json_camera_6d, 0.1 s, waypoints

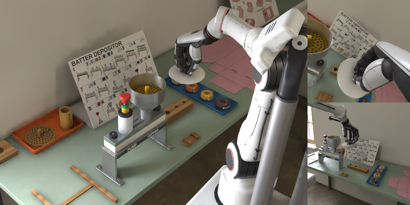R 128 -127 1785, -3 78 62, -68 -47 56, 13, tips 21 51 175, 29 85 177, 5 86 177, -18 83 173, -39 85 155. Base. Camera 1276, 3 -80 -60
{"arm": {"position": [0.128, -0.127, 1.785], "rotation": [-0.731, 0.407, -0.548, -0.682, -0.472, 0.558], "gripper": 0.013, "thumb": [0.021, 0.051, 0.175], "index": [0.029, 0.085, 0.177], "middle": [0.005, 0.086, 0.177], "ring": [-0.018, 0.083, 0.173], "little": [-0.039, 0.085, 0.155]}, "base": [0.000, 0.000, 0.000]}

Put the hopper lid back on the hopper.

{"arm": {"position": [0.092, -0.159, 1.724], "rotation": [-0.728, 0.395, -0.560, -0.685, -0.459, 0.566], "gripper": 0.000, "thumb": [0.022, 0.068, 0.170], "index": [0.029, 0.074, 0.174], "middle": [0.006, 0.080, 0.175], "ring": [-0.018, 0.083, 0.173], "little": [-0.039, 0.086, 0.155]}, "base": [0.000, 0.000, 0.000]}
